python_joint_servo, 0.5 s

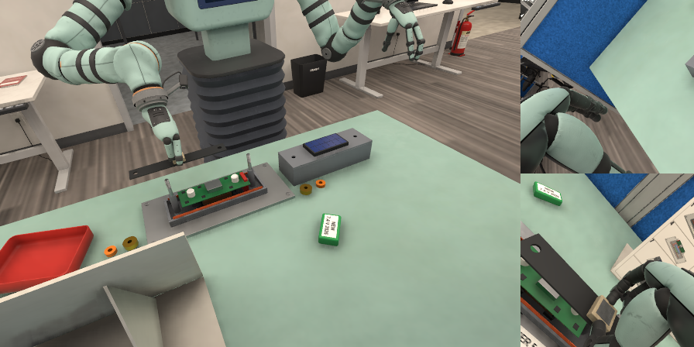R joints 25 57 -33 112 58 -81 70, 473 -285 965, 0 0 -100, 100 0 0, 12, tips 15 22 91, 15 55 92, 5 38 53. L joints 17 17 18 128 74 -139 54, 414 328 1054, 0 0 -100, -100 0 0, 81, tips 13 10 103, 18 -89 104, 3 -90 105. Torso joints 358. Base. Camera 1010 -301 1293, -75 27 -60, 40 91 -9
right.servo_j([0.444, 1.001, -0.569, 1.950, 1.010, -1.409, 1.228])
right.gripper.move(0.012)
right.move_thumb(0.015, 0.022, 0.091)
right.move_index(0.015, 0.055, 0.092)
right.move_middle(0.005, 0.038, 0.053)
left.servo_j([0.296, 0.298, 0.319, 2.228, 1.299, -2.434, 0.935])
left.gripper.move(0.081)
left.move_thumb(0.013, 0.010, 0.103)
left.move_index(0.018, -0.089, 0.104)
left.move_middle(0.003, -0.090, 0.105)
torso.move(0.358)
base.move(0.000, 0.000, 0.000)

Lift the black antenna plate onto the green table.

right.servo_j([0.144, 1.189, -0.473, 1.917, 0.938, -1.013, 1.006])
right.gripper.move(0.000)
right.move_thumb(0.015, 0.030, 0.087)
right.move_index(0.017, 0.044, 0.087)
left.servo_j([0.298, 0.298, 0.317, 2.226, 1.296, -2.433, 0.934])
